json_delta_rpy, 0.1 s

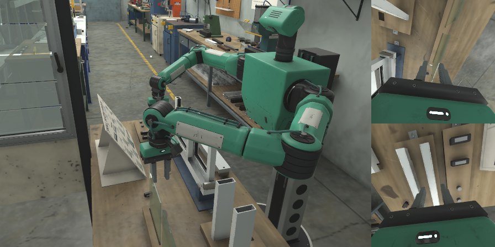R 500 -435 890, 0 0 -100, 100 1 0, 40. L 650 300 1036, 0 0 -100, 99 12 0, 30. Base. Camera 800 1012 1577, -27 -86 -44, -96 29 2

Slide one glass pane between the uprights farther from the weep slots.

{"right": {"position": {"x": 0.3, "y": -0.2, "z": -0.3}}, "left": {"position": {"x": 6.0, "y": -0.4, "z": -5.8}, "rotation": {"roll": 0.0, "pitch": 0.0, "yaw": -1.6}}}
